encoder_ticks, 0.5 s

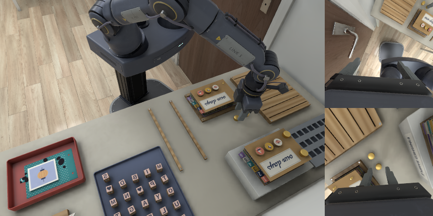R joints -10 62 8 70 -32 57 -9, 573 -59 45, 0 0 -100, 68 -73 0, 38. L joints 3 -17 10 109 -17 90 7, 273 270 355, 0 0 -100, 0 -100 0, 110. Torso joints 501. Base. Camera 677 -570 668, -41 42 -81, 71 70 1
1933,2756,2136,2850,1688,2698,1942,38,2085,1855,2167,3286,1857,3075,2127,110,501,0,0,2048

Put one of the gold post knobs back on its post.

1935,2772,2130,2852,1684,2677,1948,38,2085,1855,2167,3286,1856,3075,2127,110,501,0,0,2048
